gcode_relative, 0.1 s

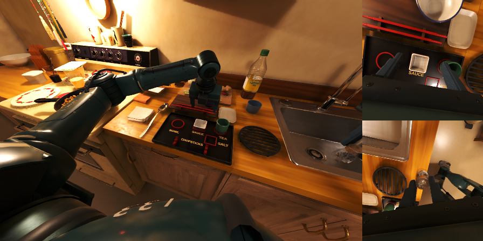R 403 -299 187, 1 0 -100, -91 -42 -1, 28. L 548 85 109, 34 1 -94, 1 -100 0, 84. Base. Head 20 42. Camera 108 29 421, 70 25 -67, 34 -94 0

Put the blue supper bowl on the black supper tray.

T1 G91 G1 X0.0 Y0.0 Z0.0 A0.0 B0.0 C0.0 S18.9
T2 G91 G1 X19.8 Y-1.1 Z1.6 A0.0 B0.1 C-0.2 S98.6
